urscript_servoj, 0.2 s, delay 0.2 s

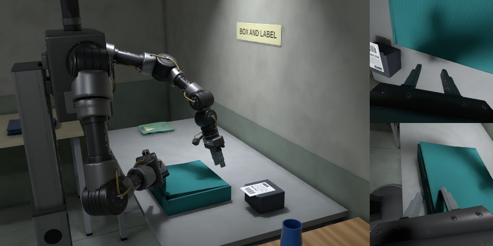R joints -7 26 -41 115 -32 -42 -15, 298 -38 87, 30 62 -72, 92 1 39, 48. L joints 75 -1 -119 62 -42 -5 -22, 590 -1 109, 20 -21 -96, -2 98 -22, 49. Torso joints 933. Base. Camera -38 -1381 781, 31 90 -30, 94 -34 -4
servoj([-0.1161, 0.4477, -0.7226, 1.9998, -0.5570, -0.7348, -0.2590]) # right
rq_move(145) # right
servoj([1.3138, -0.0101, -2.0838, 1.0736, -0.7264, -0.0907, -0.3846]) # left
rq_move(142) # left
set_torso([0.933])
set_base([0.000, 0.000, 0.0000])

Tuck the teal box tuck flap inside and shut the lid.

servoj([-0.1132, 0.4394, -0.7298, 1.9508, -0.5490, -0.7094, -0.2832]) # right
servoj([1.3983, 0.1649, -2.0468, 1.4381, -0.7347, -0.2914, -0.2902]) # left
rq_move(191) # left
set_base([0.000, 0.000, -0.0001])
